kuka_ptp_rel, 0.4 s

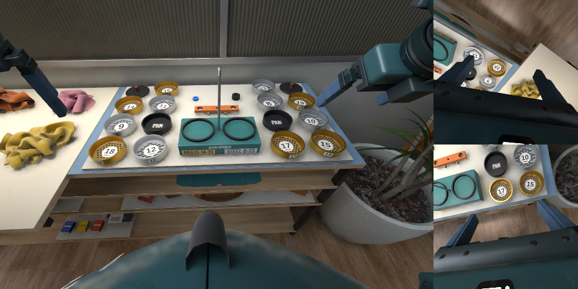R joints 98 73 -69 131 -95 94 57, 407 -278 278, 51 0 -86, 1 -100 0, 110. L joints -8 122 32 121 -54 88 -118, 336 292 306, 7 -1 -100, -33 95 -3, 110. Torso joints 311. Base. Head -2 47. Camera 109 -3 478, 68 -2 -73, -3 -100 0

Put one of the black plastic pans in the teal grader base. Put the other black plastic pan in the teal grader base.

R: PTP_REL {A1 -0.07, A2 -0.01, A3 -0.06, A4 0.06, A5 -0.10, A6 -0.06, A7 0.06}
L: PTP_REL {A1 10.57, A2 -7.23, A3 -12.00, A4 0.28, A5 -7.25, A6 -0.17, A7 20.56}
